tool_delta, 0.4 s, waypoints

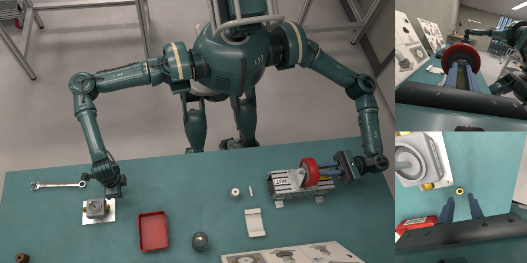R -270 1155 369, 3 100 0, -17 0 99, 32. L 449 1037 407, -99 -3 -13, -14 2 99, 17. Base. Camera 1204, 2 88 47, 100 -2 0

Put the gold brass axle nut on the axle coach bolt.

R512502509500504500500
